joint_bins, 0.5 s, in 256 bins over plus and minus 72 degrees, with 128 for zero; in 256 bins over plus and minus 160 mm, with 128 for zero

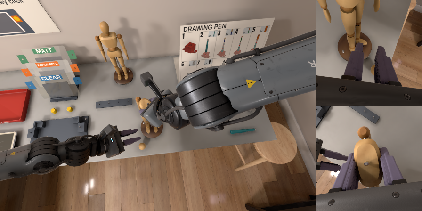R joints 121 23 -113 133 -50 -13 -27, 394 8 1058, 37 36 -86, 70 -71 0, 38. L joints 81 65 -123 136 -8 -12 -121, 333 72 929, 25 -76 -60, -96 -29 -3, 22. Torso joints 423. Base. Camera 216 -6 1531, 36 -4 -93, -11 -99 0

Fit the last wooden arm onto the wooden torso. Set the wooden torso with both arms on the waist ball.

128 128 128 128 128 128 128 4 146 98 128 125 83 126 154 61 127 128 128 128
